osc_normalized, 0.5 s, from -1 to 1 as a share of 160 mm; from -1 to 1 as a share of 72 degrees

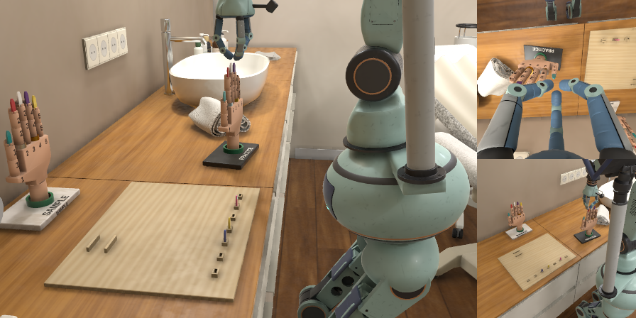R 302 -71 300, 1 -1 -100, 58 81 0, 11, tips 0 -14 145, 12 7 145, -11 6 145. Base. Camera 150 1108 482, 12 -93 -36, -99 -12 -1

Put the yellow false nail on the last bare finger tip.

[-0.064, 0.683, -0.355, 0.004, 0.000, -0.390, 0.78, 0.000, -0.016, 0.013, 0.025, 0.009, 0.016, -0.021, 0.014, 0.018, 0.000, 0.000, 0.000]
